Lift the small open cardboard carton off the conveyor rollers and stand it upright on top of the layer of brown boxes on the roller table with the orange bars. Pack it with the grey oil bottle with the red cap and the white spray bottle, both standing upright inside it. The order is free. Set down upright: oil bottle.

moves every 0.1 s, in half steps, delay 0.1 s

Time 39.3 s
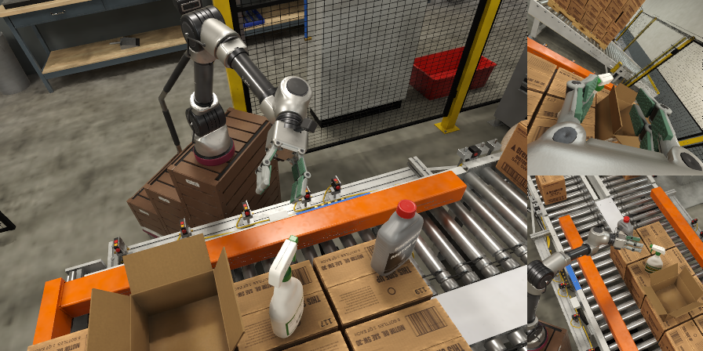C545 R499629368483526405410457504065

R535520477486536463500
R531522471488534462500
R525526465489532464500
R515522463489530466500
R507520466491522474500
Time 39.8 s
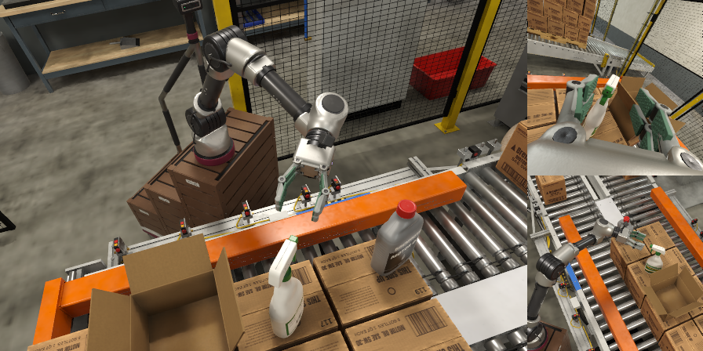C545 R507635359462525411407492537065

R499510474493514484500
R495502486498506492500
hold
R498496504500500500500
hold
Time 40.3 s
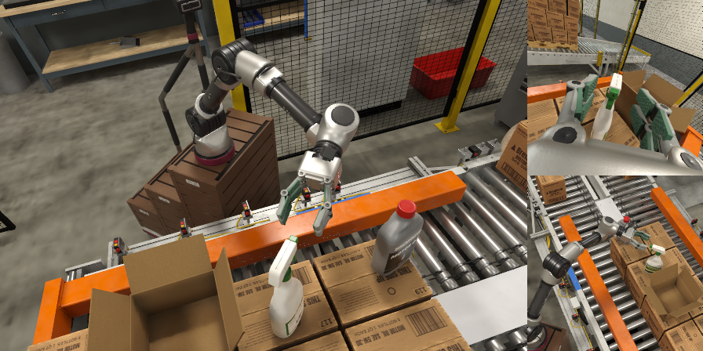C545 R507637355459526413410500543065

hold
R494498492
R485502477500502500500
R476508457500504500500
R472510445498506500500
R469512437
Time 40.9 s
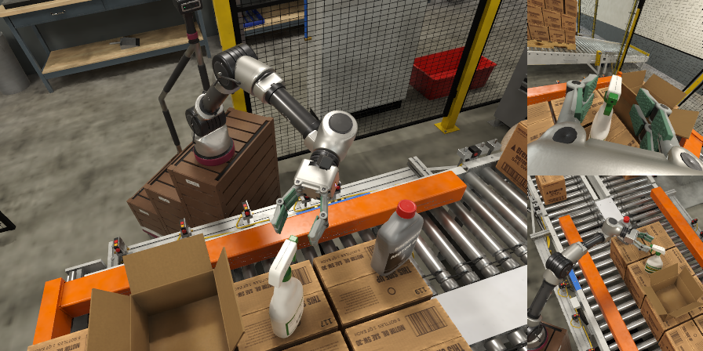C545 R503639347456526414411500545065

R467512437
R470510449
R476508463500500500500
R485504475
R489502482
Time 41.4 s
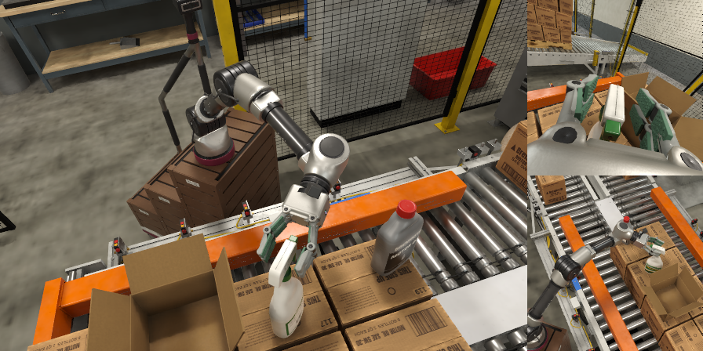C545 R497643335455526415411500546065

R492498490
hold
hold
R500494504498500500460
R500496504498500500460
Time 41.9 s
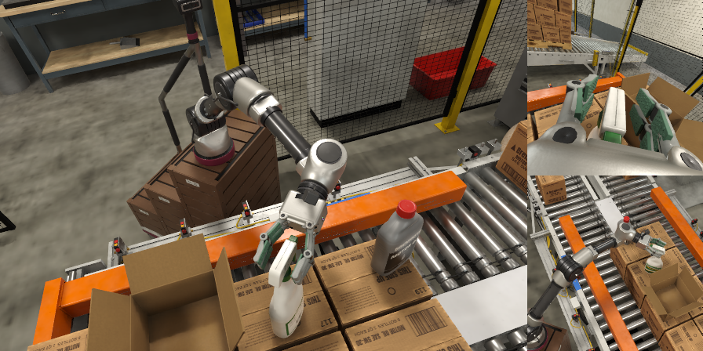C545 R496643333455526414411500546065

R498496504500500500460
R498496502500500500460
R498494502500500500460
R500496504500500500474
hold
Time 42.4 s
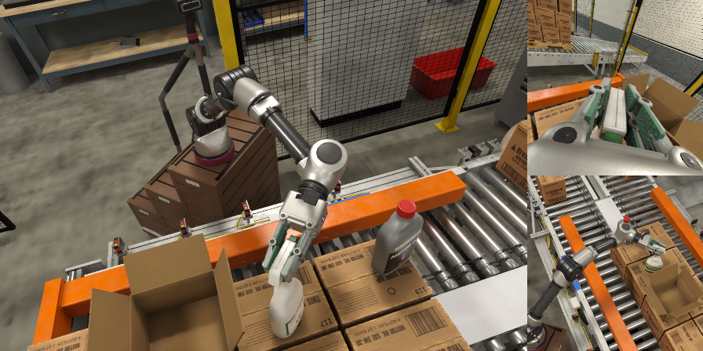C545 R496643332455526414411500546025

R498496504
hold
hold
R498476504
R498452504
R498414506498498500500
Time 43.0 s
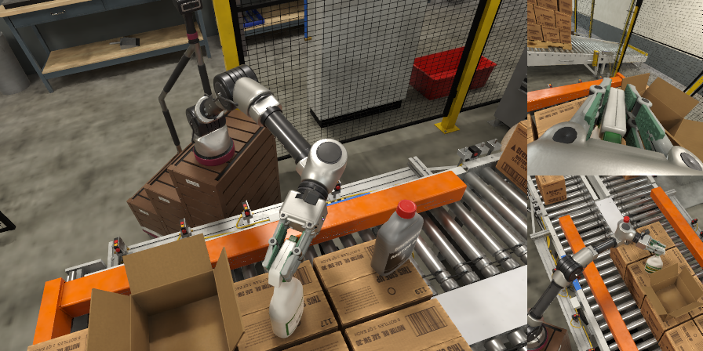C545 R496643332455526414411500546024

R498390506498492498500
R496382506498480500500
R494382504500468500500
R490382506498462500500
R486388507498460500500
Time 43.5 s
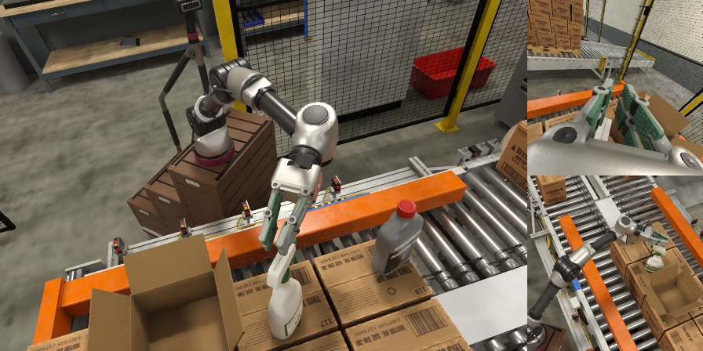C545 R496619333466526410406500535007

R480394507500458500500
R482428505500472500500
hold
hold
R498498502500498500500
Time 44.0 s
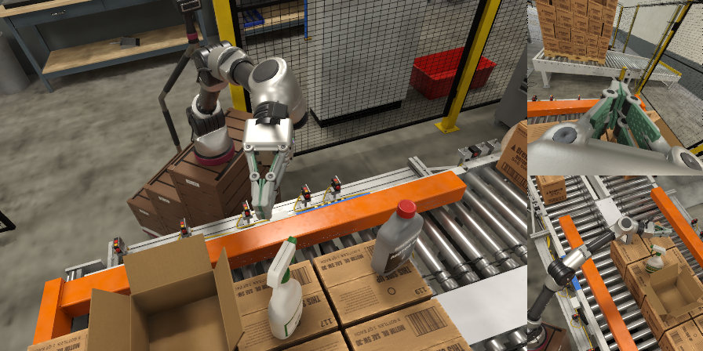C545 R493599333490526404401500510000

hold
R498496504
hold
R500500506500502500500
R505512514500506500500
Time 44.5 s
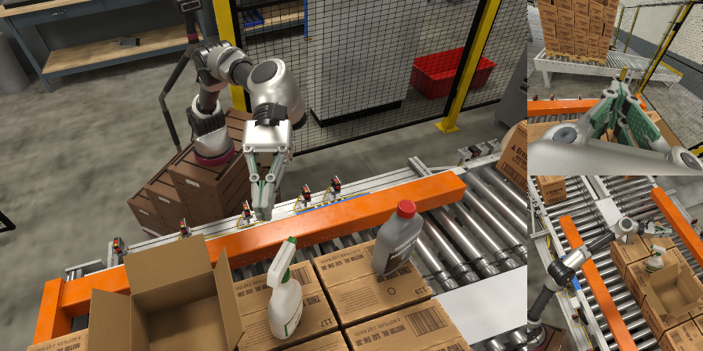C545 R493599333491526404400500510000

R513528527500512500500
R524542543500522500500
R532556557500530500500
R541568566500536500500
R541574572500536500540
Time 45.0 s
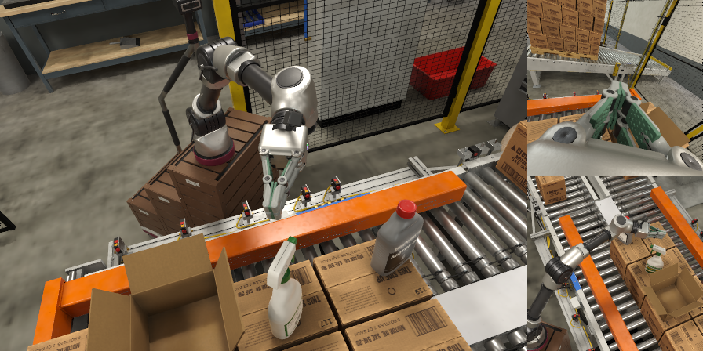C545 R497608340478526406403500523000

R543580572500530500540
R539582564500522500540
R528582545500514500540
R517574521500508500540
R500556496500504500540
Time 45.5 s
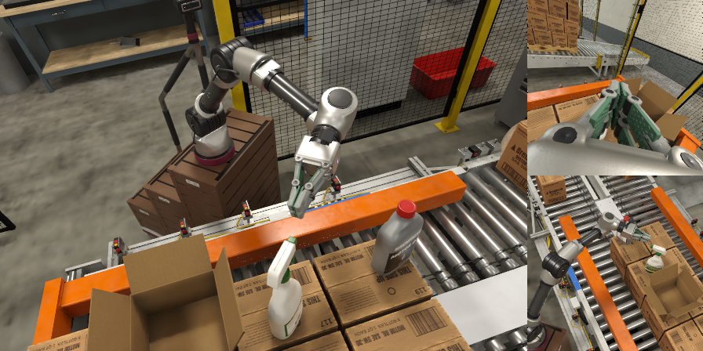C545 R507628355458525413410500543008

R493532484502502500533
R492512488
hold
hold
R498496504
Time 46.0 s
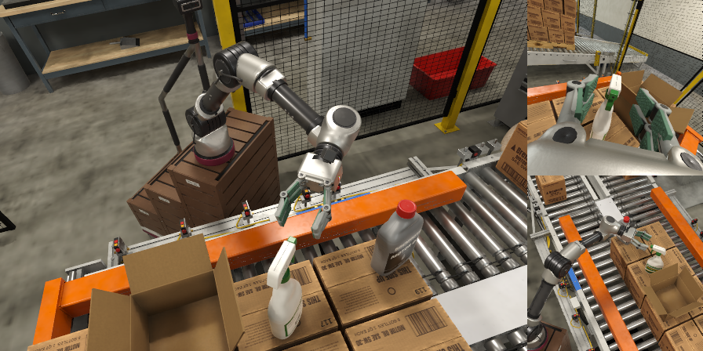C545 R507637353456526414411500545064

R498496502
R494498492
R485502477
R476510459498502500500
R470514445
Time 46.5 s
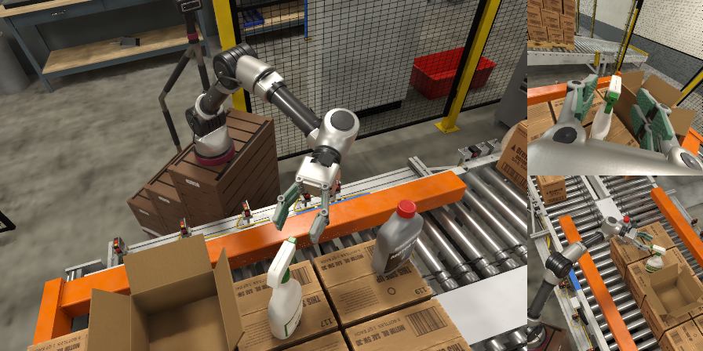C545 R504638349456526414411500546064

R466514439
R466514439
R472510451
R481508465
R485502479
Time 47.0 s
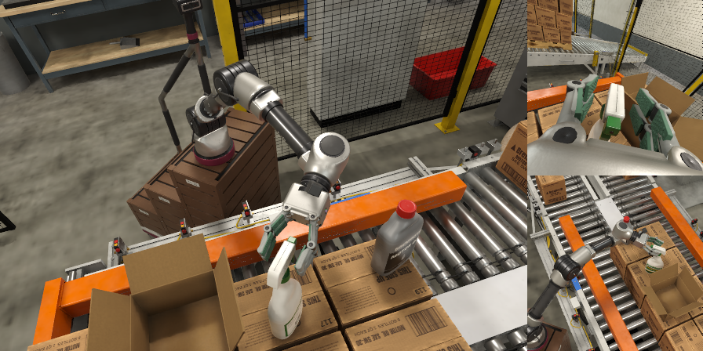C545 R497642335455526414411500546064

R487502484
R492498490
R496498496
hold
R498496504500500500460
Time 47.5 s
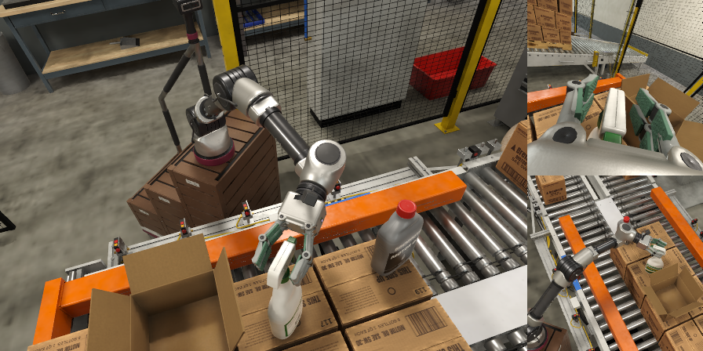C545 R495643332456526414411500546064

R498496504500500500460
R498496504500500500460
hold
R500494504500500500460
R500494504500500500470
hold
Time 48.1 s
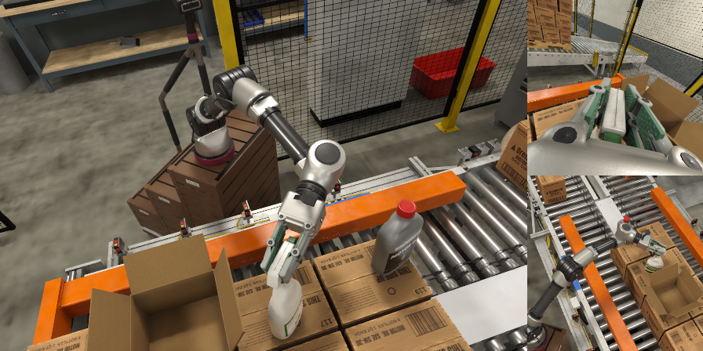C545 R496643332456526414411500546024

hold
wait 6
R498486504
R498476504
R498466504
R498462506
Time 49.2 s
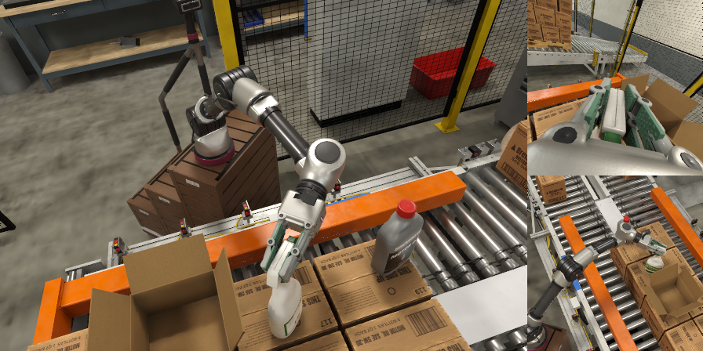C545 R495641332455526414411499546024

R498472506
hold
hold
hold
R498474504
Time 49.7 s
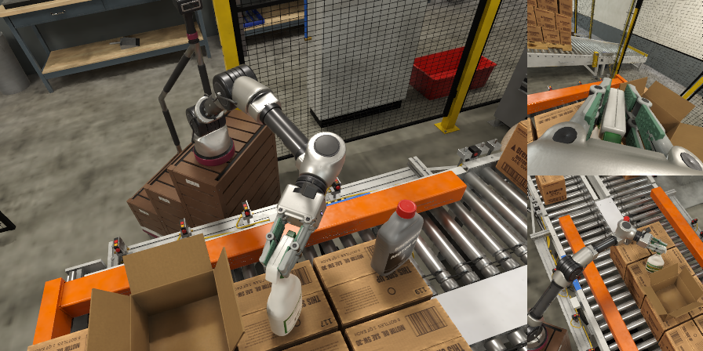C545 R495638332456526414411500546024

R498454504
R498426506
R498408508496496500500
R498388508496486500500
R496378510496474498500
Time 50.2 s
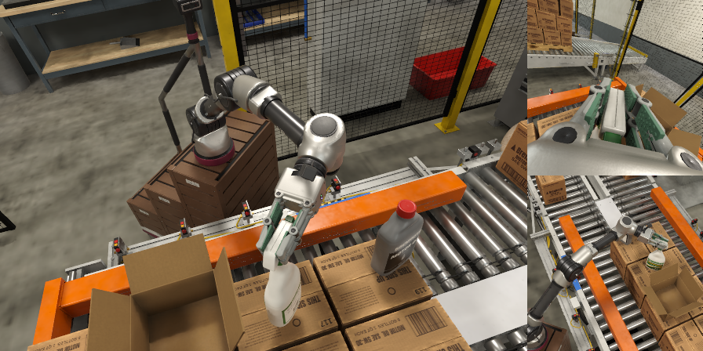C545 R495624332457526414410499544024

R490376510498466498500
R484376511496462500500
R472384507498460502500
R460390504498460500500
R436404497498460500500
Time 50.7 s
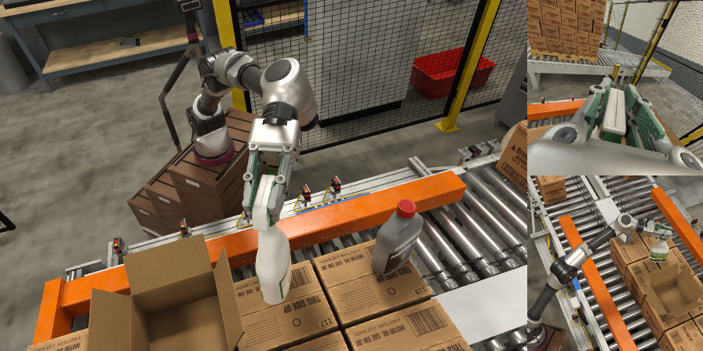C545 R490594333488526404401500513024

R417420487498462502500
R399448480498466502500
R393474474498470502500
R389498472498476500500
R389512472500480502500
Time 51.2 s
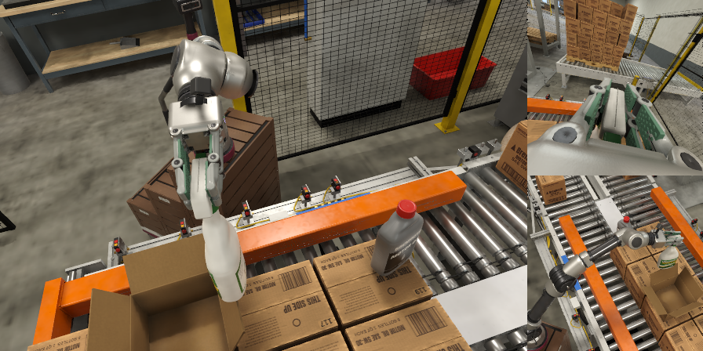C545 R467585327515525404401500484024

R393526474500484502500
R397536472500486502500
R399544472502488502500
R403550476502490502500
R411554478502494502500
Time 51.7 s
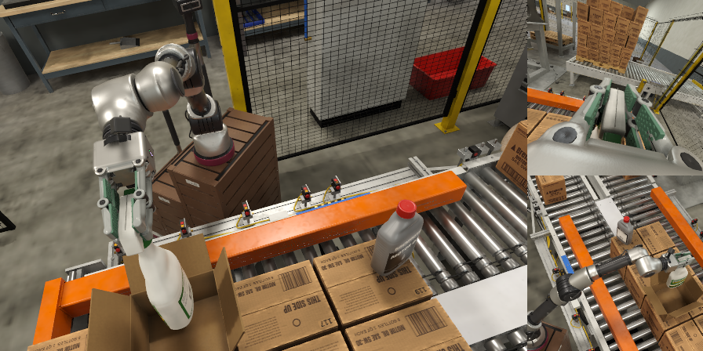C545 R444594320526525407404500473024

R421554481500496500500
R441546488
R460536496
R482516501
hold
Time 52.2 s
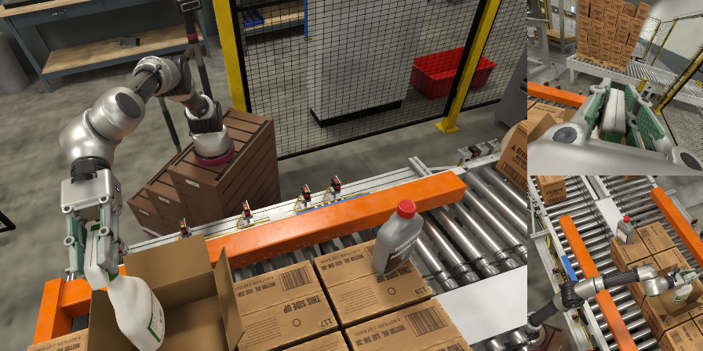C545 R429607315528525407404500471024

hold
hold
R498492506500500500500
R498492506
hold
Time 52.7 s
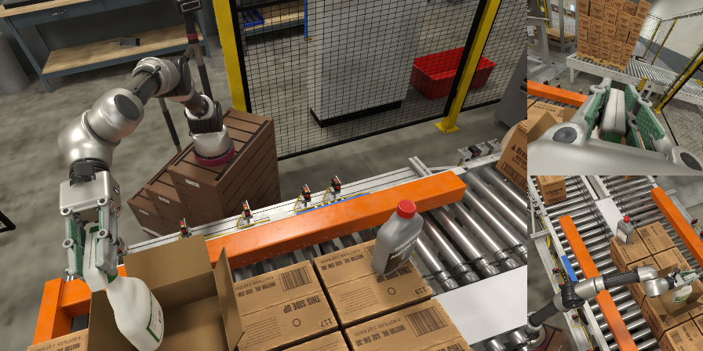C545 R428607315528526408404500471024

R500502504
R498518504
R498540504
R498560504
R500576504
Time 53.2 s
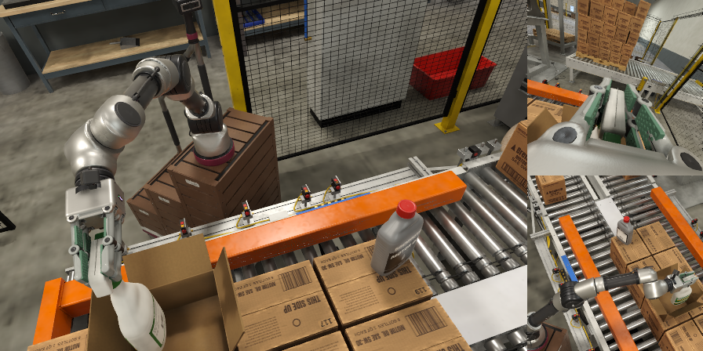C545 R429615315528524407404500471024

R498584504
R496584506
R496580506
R498566506
R500548506
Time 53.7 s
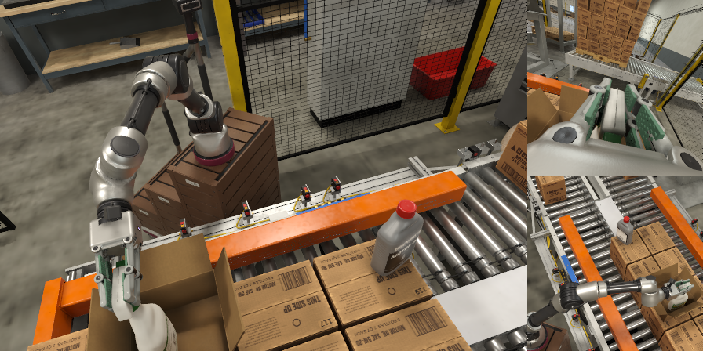C545 R429635315528524407404500471024

R498530506
R498520506
R498514504502500500520
hold
hold
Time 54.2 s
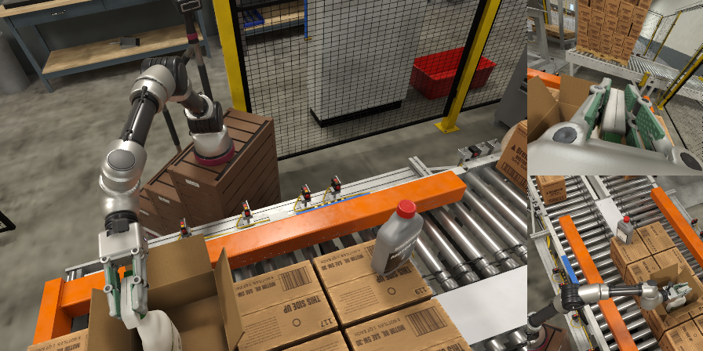C545 R429642315528525407404500471024

hold
R498498504500500500500
hold
hold
hold
R495482518
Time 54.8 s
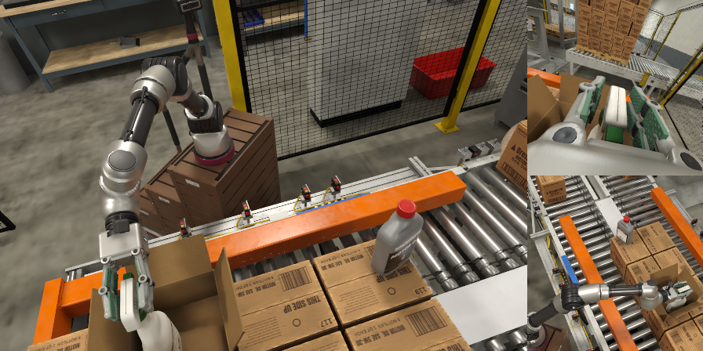C545 R429643315528526407404500471044

R491462532
R494430546500498500500
R506414548500496500500
R540412552500488502500
R574426555502482502531
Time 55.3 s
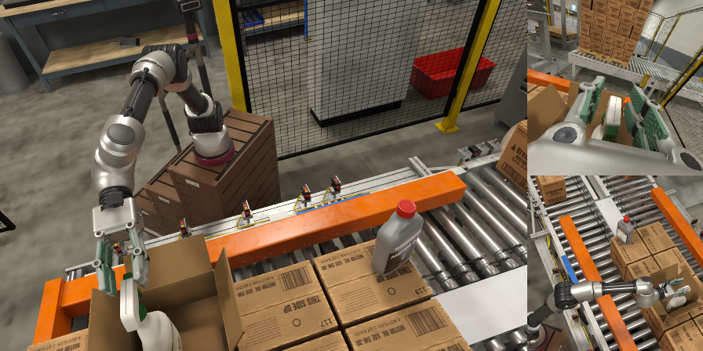C545 R429629323530525408405500469044

R602450558502476502500
R614470559502472502500
R620490559502466502500
R620500559502464502500
R620506559502462502500
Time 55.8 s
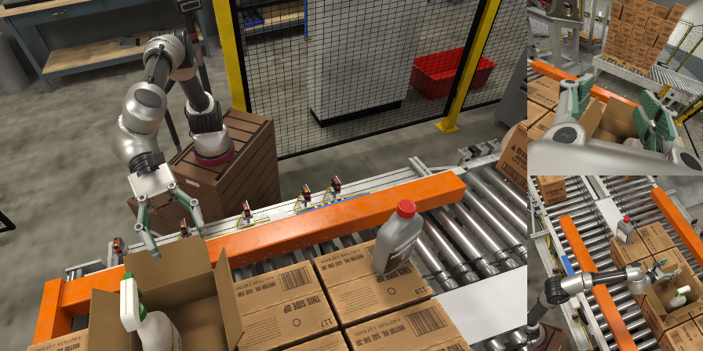C545 R456621337549528418414499448075

R620512559502460502500
R618518557502460502500
R618522557502460502500
R620524557502460502500
R620524557502460502500
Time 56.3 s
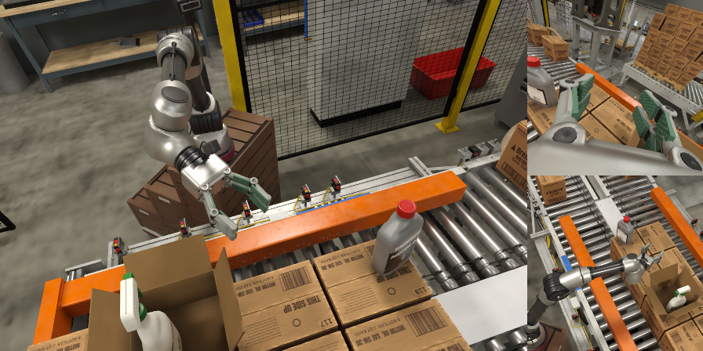C545 R486626351572530438435498424075

R618526557502460502500
R616530557502462502500
R618532555502464500500
R618532553502468500500
R618534551502470500500
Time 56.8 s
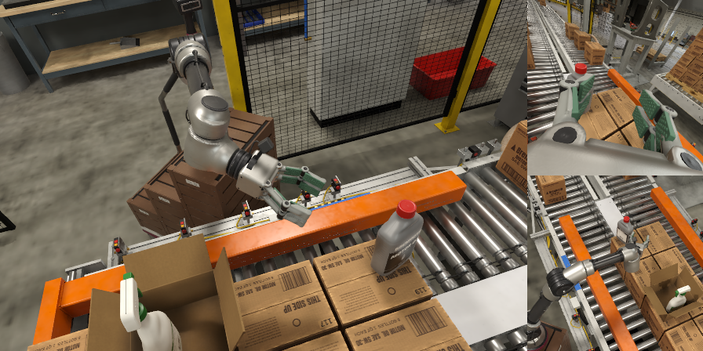C545 R515633364587533464462499408075

R618534549500472502500
R612532544500476502500
R601530534500480500500
R579522521500486500500
R556516510500492500500
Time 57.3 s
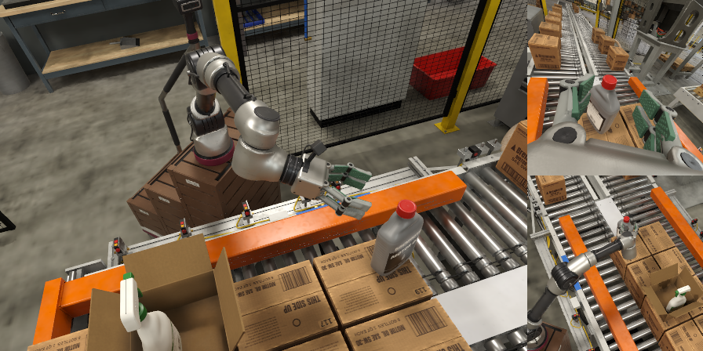C545 R543642373592534482481500402075

R528504505500496498500
R510500504
hold
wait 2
R500496502
R502498502
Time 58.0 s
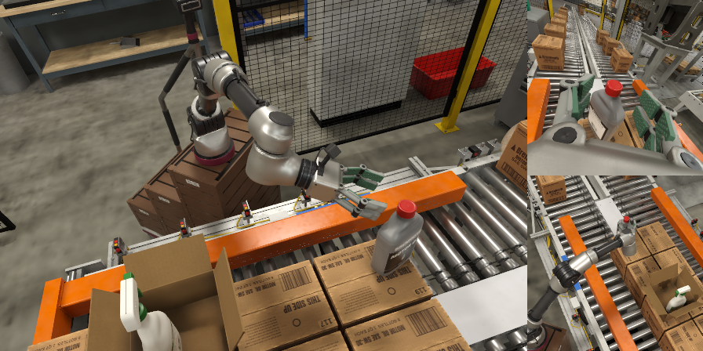C545 R549644374593534485484500401075

R518502501
R536508499
R558518496
R568520493
R562520496
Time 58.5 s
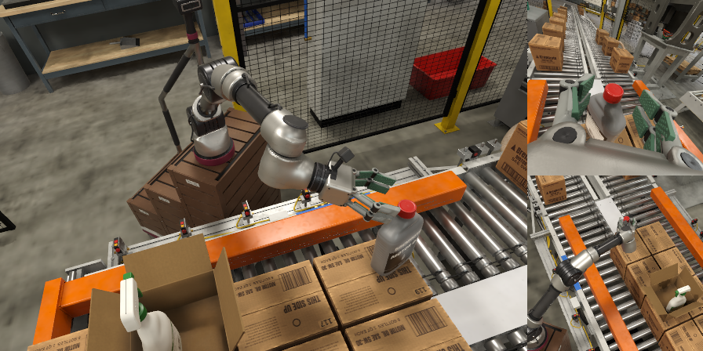C545 R559648372593534485484500401075

R546512496
R532506499
R524504501
R512502502
hold
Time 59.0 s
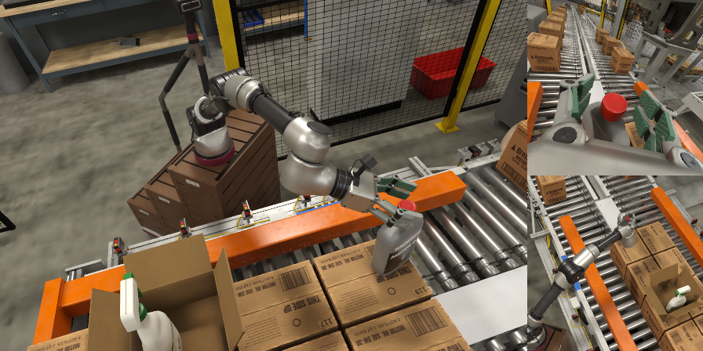C545 R567651371593534485484500401075

hold
R498494504500500500460
R498494504500500500460
R498496502500500500460
R500496502
hold
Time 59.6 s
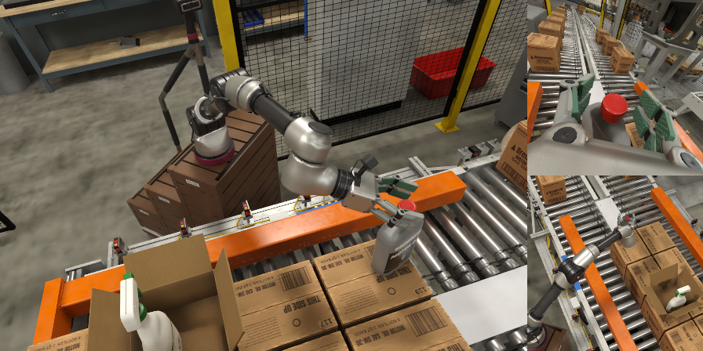C545 R567651371593534485484500401075

R500496504500500500460
R498496504500500500460
R498496504500500500490
R498496504500500500490
R498496504500500500490
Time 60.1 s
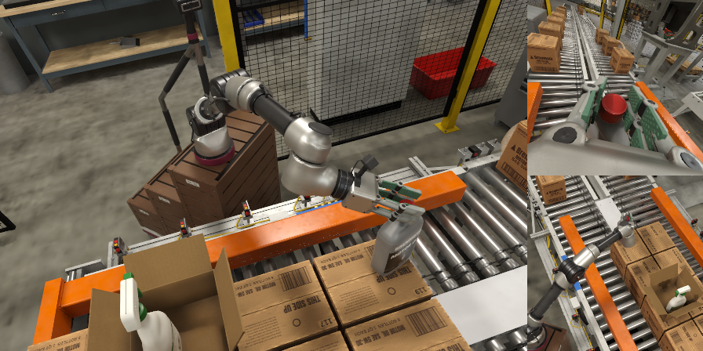C545 R567651371593534485484500401037

hold
hold
hold
hold
hold
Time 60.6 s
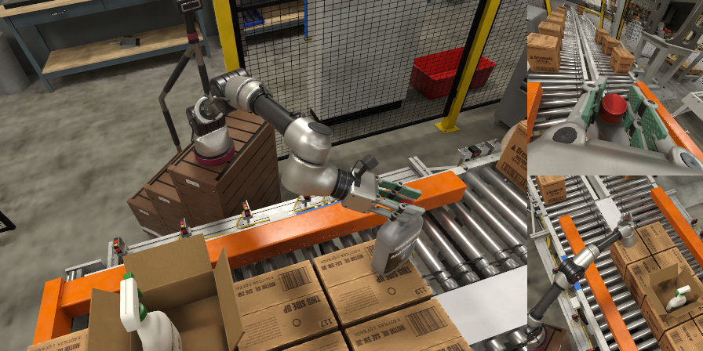C545 R567651371593534485484500401037

R492480500
R482462497
R461438488498502500500
R443420480498504500500
R427414471498514500500
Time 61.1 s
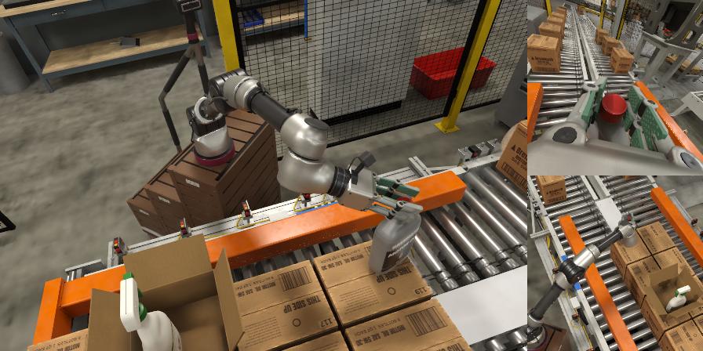C545 R564646369593534485484500401037

R419416469500526500500
R417420469500534498500
R417422467498538500500
R421428469498540500500
R423432471498542500500
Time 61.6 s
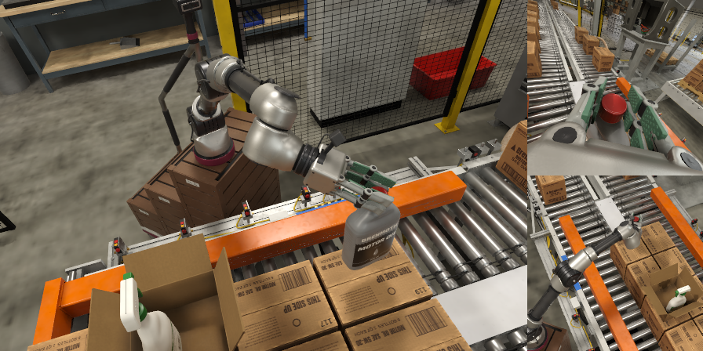C545 R543626360586535463460500408037

R425438473500542498500
R427442475500542500500
R427444475500542500500
R427444477498542500500
R427446477498540498500
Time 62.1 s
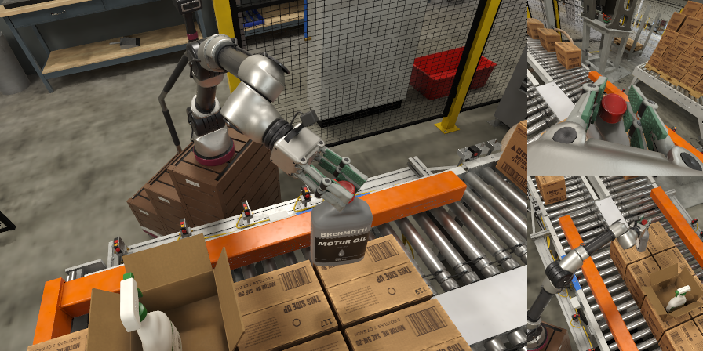C545 R527614353571535438434500425037

R429446479498540498500
R429450479498542500500
R427450479498542500500
R425450479498542500500
R423450477498542498500
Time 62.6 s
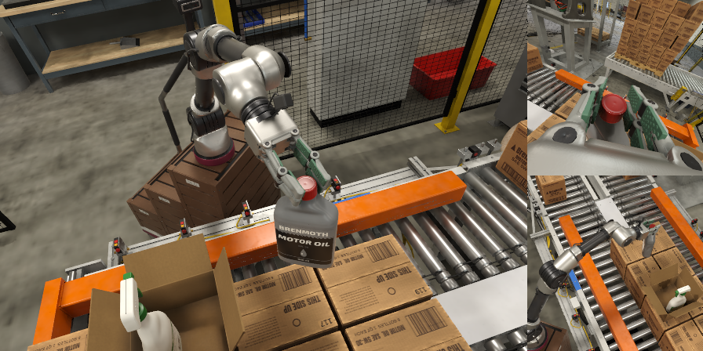C545 R509604347546535418413500451037

R419452477496540498500
R415456475496540498500
R411458476498540500500
R407462476500542500500
R399468474498540500500
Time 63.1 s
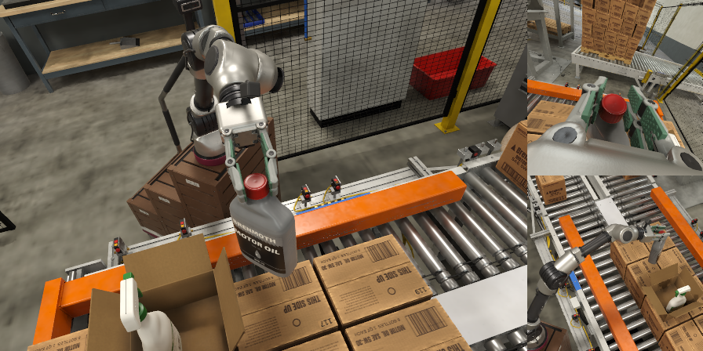C545 R488594340516535408401500483037

R393476470498540500500
R391492468498538500500
R393510470498538500500
R403538472498534500500
R419560473498530502500
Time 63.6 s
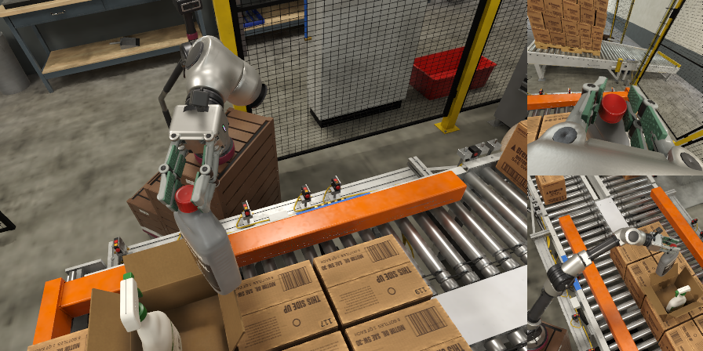C545 R460593331482534408402500519037

R441580480500522500500
R463582487500516500500
R482568499
R492550502
R496522506
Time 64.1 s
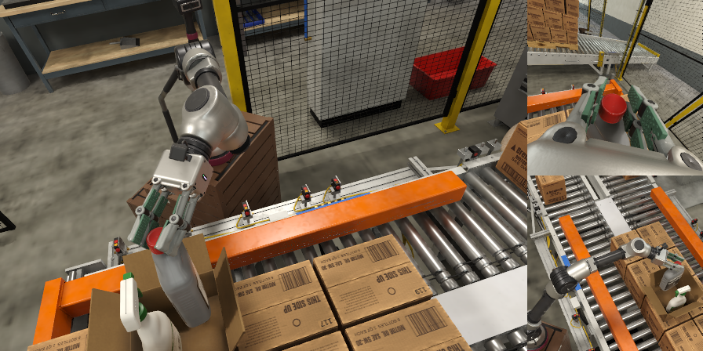C545 R449612327469534411406500533037

hold
hold
hold
R500494504
R500498504
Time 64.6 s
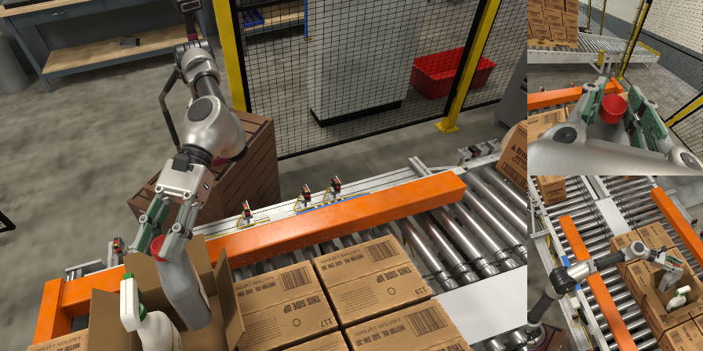C545 R449614327469534411406500533037

R498512504
R498532504
R496554502
R498570502
R496582502
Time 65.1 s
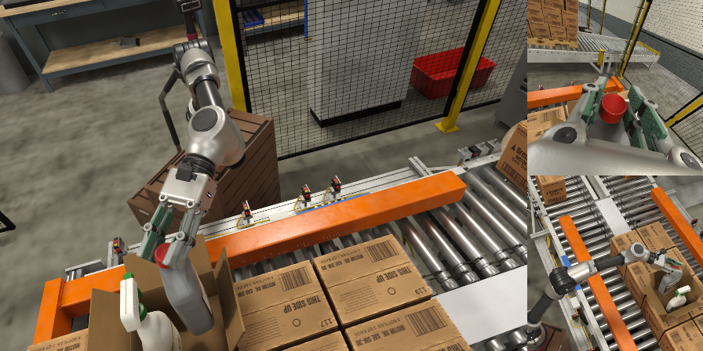C545 R449622327469534411406500533037

R500584504500500500500
R498580504
R498568504
R498552504
R498534506
